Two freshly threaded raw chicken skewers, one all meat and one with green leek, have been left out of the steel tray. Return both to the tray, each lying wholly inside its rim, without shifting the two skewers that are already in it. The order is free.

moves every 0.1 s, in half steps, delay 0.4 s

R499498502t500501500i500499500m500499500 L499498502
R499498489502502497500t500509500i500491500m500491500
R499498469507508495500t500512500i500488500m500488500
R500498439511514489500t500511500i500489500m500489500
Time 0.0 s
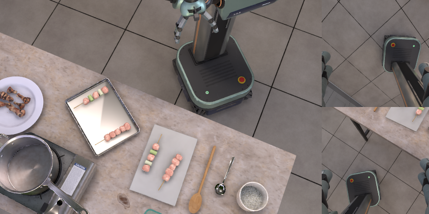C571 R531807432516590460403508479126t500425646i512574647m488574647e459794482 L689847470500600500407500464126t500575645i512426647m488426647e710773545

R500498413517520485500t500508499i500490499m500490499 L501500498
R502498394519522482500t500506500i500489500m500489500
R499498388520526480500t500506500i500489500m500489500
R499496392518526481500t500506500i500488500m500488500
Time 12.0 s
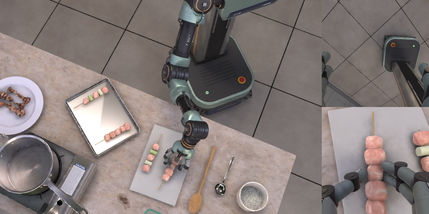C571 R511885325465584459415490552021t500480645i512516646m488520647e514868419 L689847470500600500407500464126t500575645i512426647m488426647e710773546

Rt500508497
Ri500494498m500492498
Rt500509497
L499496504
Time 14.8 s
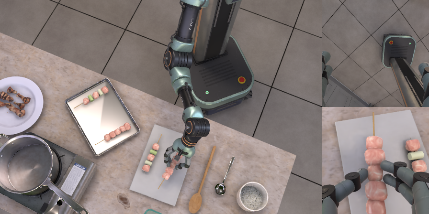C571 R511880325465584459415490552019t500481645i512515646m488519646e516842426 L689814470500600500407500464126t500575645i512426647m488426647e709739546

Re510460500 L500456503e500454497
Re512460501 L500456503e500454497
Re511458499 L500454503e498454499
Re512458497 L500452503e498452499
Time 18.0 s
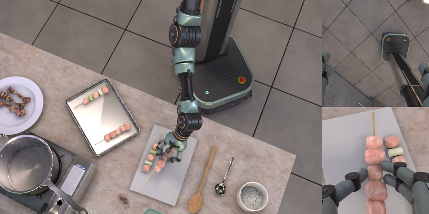C571 R498879336462585463420490559019t500481645i512515646m488519646e514805435 L689770470500600500407500464126t500575645i512426647m488426647e710697546

R417496570500516500500
R417496570500516500500
R413496572502516501500
R414496570502516501500
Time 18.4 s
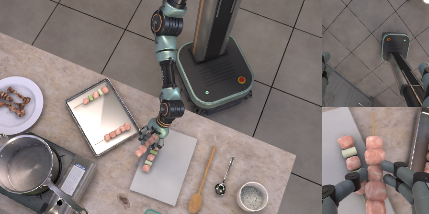C571 R480879351458584467427490568019t500481645i512515646m488519646e499805447 L689770470500600500407500464126t500575645i512426647m488426647e710697545

R414498570500516500500
R418502568501516498500
R429510561501514498500
R452530541500510500500
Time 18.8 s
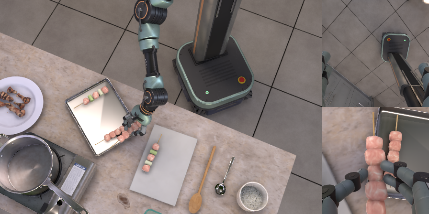C571 R463878365454584473435489576019t500481645i512515646m488519646e484798456 L689770470500600500407500464126t500575645i512426647m488426647e710697545

R474550523
R495548509
R502538504
R502520501
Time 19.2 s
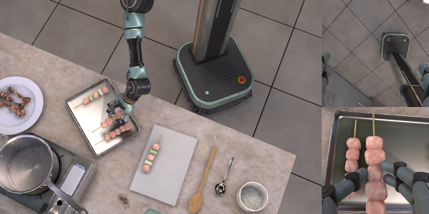C571 R446880378452585478444489582019t500481645i512515646m488519646e477792460 L689770470500600500407500464126t500575645i512426647m488426647e710697545

R500510503t500507498i500495498m500493498
R499502502t500503499i500498499m500498499
R500500503t500499500i500501500m500501500
Rt500498500i500502500m500502500
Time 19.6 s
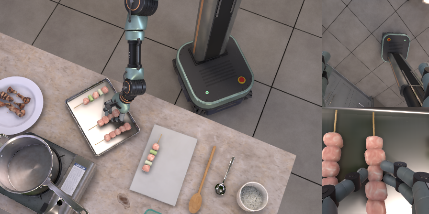C571 R445890380452585478445490583019t500481645i512515646m488519646e483797459 L689770470500600500407500464126t500575645i512426647m488426647e709696545

Rt500497500i500503500m500503500
R500500500t500496500i500504500m500504500
Rt500492500i500510500m500507500
Rt500494500m500505500
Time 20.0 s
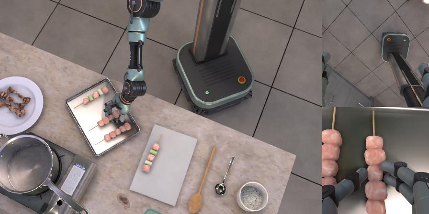C571 R445891380451585478445490583022t500480645i512517646m488520647e483798459 L689770470500600500407500464126t500575645i512426647m488426647e710697545

hold
R499494504
R500480503
R500460500
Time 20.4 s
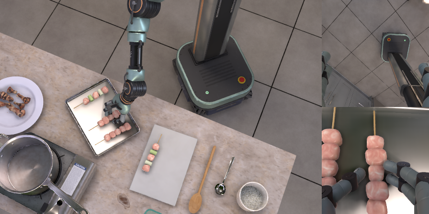C571 R445891380451585478445489583034t500473645i512523646m488526647e483798458 L689770470500600500407500464126t500575645i512426647m488426647e710697545

R510442490500496500500
R523434477500490500500t500496500i500503500m500503500
R546448457500484500500
R564470441500478500500t500497500m500503500
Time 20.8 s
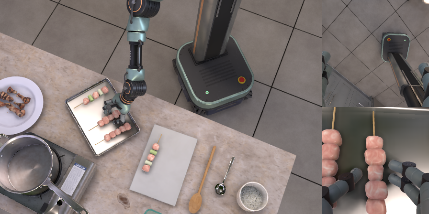C571 R445888380451585478445490583039t500471645i512528646m488528647e481796460 L689770470500600500407500464126t500575645i512426647m488426647e710697545

R574484431500474500500
R573486430500472500500
R574488429500472500500
R574488431500472500500
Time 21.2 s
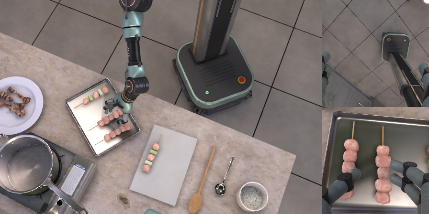C571 R452878373453585474438489577045t500468645i512530646m488530647e478793458 L689770470500600500407500464126t500575645i512426647m488426647e710697545

R573488433498474499500
R570486433498474499500
R570486433498474499500
R565488437499476502500
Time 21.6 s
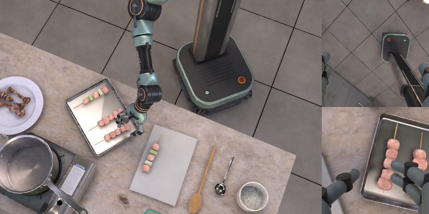C571 R468875357459585466424489564046t500468645i512531646m488531647e488799451 L689770470500600500407500464126t500575645i512426647m488426647e710697545

R551490451500482500500
R535492469500488500500
R516496487498494499500
hold
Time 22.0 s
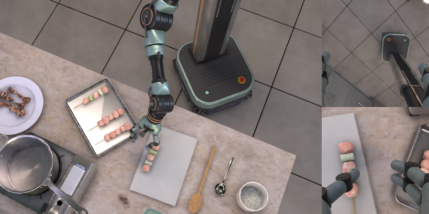C571 R483873343467585459413490548046t500468645i512531646m488531647e499803443 L689770470500600500407500464126t500575645i512426647m488426647e710697545

hold
hold
hold
hold
